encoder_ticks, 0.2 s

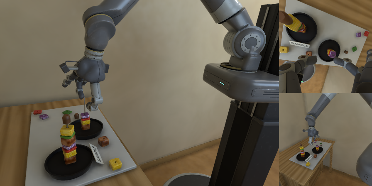R joints 12 40 28 101 -54 45 85, 665 62 172, 21 -10 -97, 55 -81 20, 47, tips 0 -36 157, 30 124 157, 0 34 160, -30 122 160. Torso joints 830. Base. Camera 548 671 443, -13 -93 -35, -99 11 7
2184,2498,2366,3201,1431,2563,3015,47,0,-36,157,30,124,157,0,34,160,-30,122,160,830,0,0,2048

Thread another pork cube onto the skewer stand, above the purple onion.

2145,2482,2348,3254,1409,2554,3049,47,0,-36,158,30,124,157,0,34,160,-30,127,156,830,0,0,2048
